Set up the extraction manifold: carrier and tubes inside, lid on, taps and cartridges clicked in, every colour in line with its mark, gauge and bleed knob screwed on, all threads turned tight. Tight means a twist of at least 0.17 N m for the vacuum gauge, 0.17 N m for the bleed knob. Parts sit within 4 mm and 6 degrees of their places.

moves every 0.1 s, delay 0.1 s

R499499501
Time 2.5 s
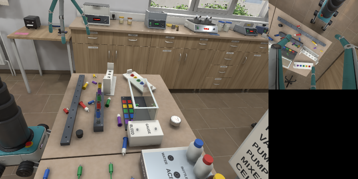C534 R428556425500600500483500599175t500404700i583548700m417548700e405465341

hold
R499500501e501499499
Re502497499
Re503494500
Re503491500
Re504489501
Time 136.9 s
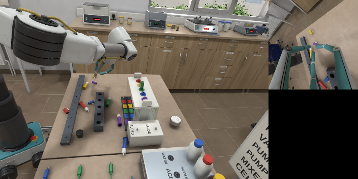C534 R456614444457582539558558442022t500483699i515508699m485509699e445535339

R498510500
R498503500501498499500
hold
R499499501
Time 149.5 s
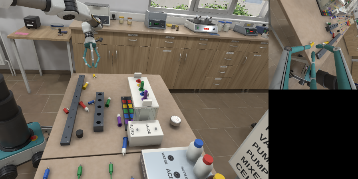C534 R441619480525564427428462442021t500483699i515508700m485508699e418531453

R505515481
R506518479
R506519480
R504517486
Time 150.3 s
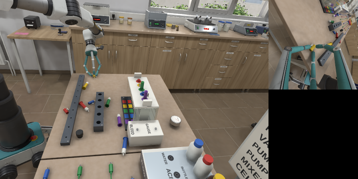C534 R444630471524564427428462443021t500484699i515508700m485508699e423535448

Rt500498500
Rm499500501
Rt500501501i497499500m501499501
Rt500502501i496498500m503498501
Rt500502501i496498500m503497500
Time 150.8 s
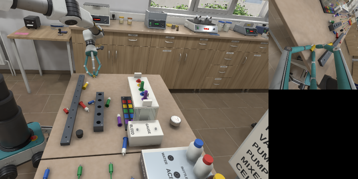C534 R444630471524564427428462442016t500487699i513507700m488509700e423536448

Rt500504501i496497500m504496500
Rt500499501i496497500m500499500
Rt500498500i496498500
Ri495498500
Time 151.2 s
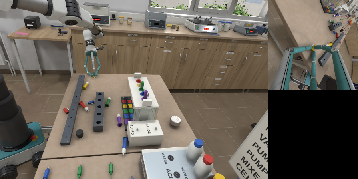C534 R444630471524564427428462442011t500488699i508504700m488509700e423536448

Rt500501500i498499499m502497499
Rt500506499i494497497m507494497
Ri494496497m508494497
Ri493496497
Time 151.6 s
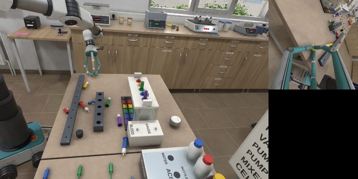C534 R444630471524564427428462442009t500489699i508504699m489508700e423536448

R498497500m507494497
R498493500
R499484500
R499475499t500504498i498498499m505495498
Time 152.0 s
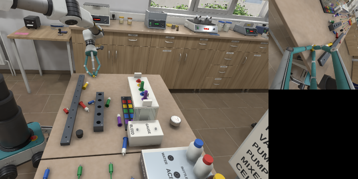C534 R444628471524564427428462442008t500489699i506503698m489508699e424535447

R499474499
R498477500
R498485500500501501500t500505499i498499500
hold
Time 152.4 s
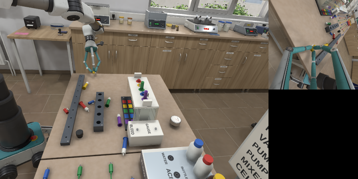C534 R444621471524565427428462442009t500488699i507503699m489508699e427529446

R499496500
hold
hold
Rm504494498
hold
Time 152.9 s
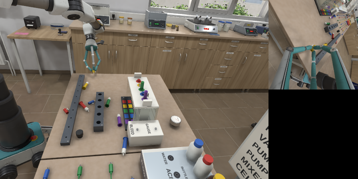C534 R444620471523565427428461443008t500488699i507503699m489508699e427529446

hold
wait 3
R499500499
hold
hold
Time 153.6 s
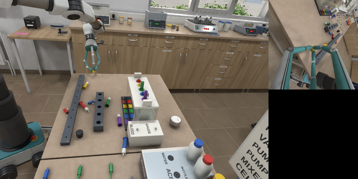C534 R444621471523565427428461443008t500488699i506503699m489507700e427529446

hold
R503487495505501496500
R509473488510502493500e530472472
R518454479517505489500i499498499e546452450
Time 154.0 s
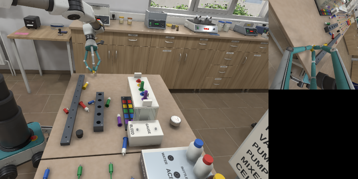C534 R445619470524566429427464442008t500488699i506503699m489507700e431525442

R523441470522507488500e551441434
R528434465527509486500e549434420
R529432462529511487500t500506498m505494498e541436410
R533437457530512488500i498498499
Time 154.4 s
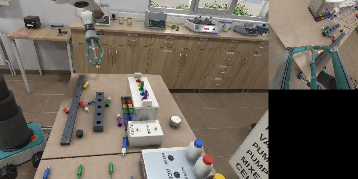C534 R454602462530578446419491442008t500488699i507503699m489507699e447504417

R538445453531513489500m506493498
R544458447532514490500m505494498
R548470443532514492500t500505498i499499500
R551482440531515494500m504494498
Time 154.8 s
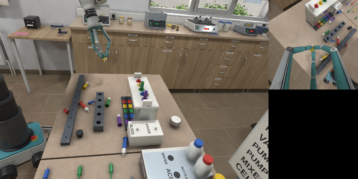C534 R465586449535588469413518455008t500488699i506502699m489507700e453494389

R553490439530514496500e484518378
R554495438529514497500e473526383
R554497438530514498500e462531389
R554499438530514500500
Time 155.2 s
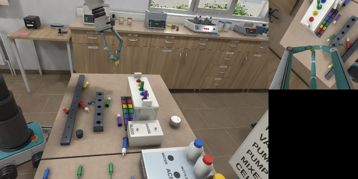C534 R486582428537593499408537483008t500488699i507502699m489507700e446500338

R554500438531514502500
R554500438531513503500
R553501441530512504500
R541505453523510503500
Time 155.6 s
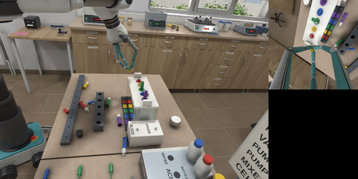C534 R504583410536590525407535511008t500489699i507502699m489507700e430511313

R528510468515507502500
R514511485508504500500
R505509494
R500505499
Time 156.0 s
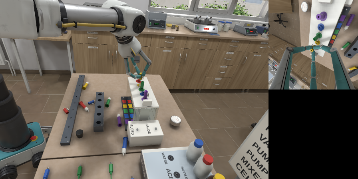C534 R513586400537585538407529523008t500489699i507502699m489507700e425514308

R498502500
R498501501
hold
hold
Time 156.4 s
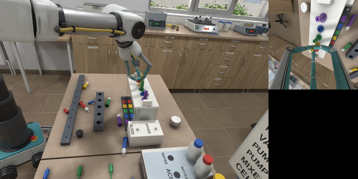C534 R514587400537585538408530524008t500489699i507502699m489507700e425514308

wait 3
R498498501
hold
hold
R497498501499500501500
R497499501498500502500i499500500m505494498
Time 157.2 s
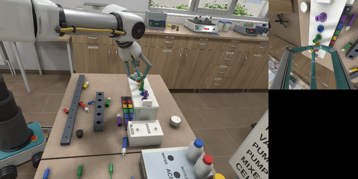C534 R513587400537585538407530524008t500489699i507502699m489507700e425514308

R498501502498500502500
R498504502
R498505501
R498506500
